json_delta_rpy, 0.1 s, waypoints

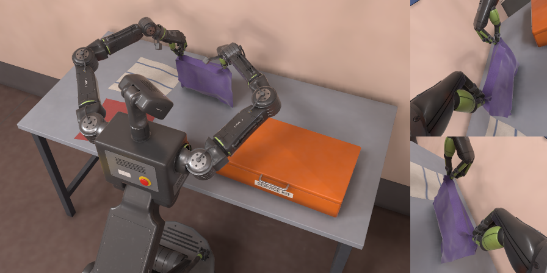R 622 -63 248, 23 1 -97, 76 62 19, 0, tips 16 38 124, 20 50 126, 4 48 125, -13 47 121, -28 49 109. L 624 152 247, 22 -2 -98, -62 77 -15, 0, tips 15 -39 125, 21 -51 126, 4 -48 125, -13 -47 122, -28 -49 109. Base. Camera -876 -674 1562, 61 29 -74, 41 -91 -2

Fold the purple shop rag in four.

{"right": {"position": {"x": -47.5, "y": -0.8, "z": -27.8}, "rotation": {"roll": 0.0, "pitch": 1.9, "yaw": 0.0}, "thumb": {"thumb_x": 2.8, "thumb_y": 25.3, "thumb_z": -11.4}, "index": {"index_x": -0.9, "index_y": -16.0, "index_z": -7.1}, "middle": {"middle_x": 0.7, "middle_y": -6.2, "middle_z": -3.4}, "ring": {"ring_x": 0.0, "ring_y": 0.3, "ring_z": 0.2}, "little": {"little_x": 0.3, "little_y": 0.7, "little_z": 0.0}}, "left": {"position": {"x": -47.7, "y": 0.2, "z": -27.7}, "rotation": {"roll": -0.1, "pitch": 1.8, "yaw": 0.0}, "grip": 0.01, "thumb": {"thumb_x": 3.3, "thumb_y": -27.6, "thumb_z": -12.4}, "index": {"index_x": -1.1, "index_y": 18.8, "index_z": -7.7}, "middle": {"middle_x": 0.9, "middle_y": 6.3, "middle_z": -3.5}, "ring": {"ring_x": 0.0, "ring_y": 0.1, "ring_z": 0.0}, "little": {"little_x": 0.1, "little_y": 0.0, "little_z": 0.0}}, "base": {"forward": -0.2, "left": 0.0, "turn_left": 0.0}}
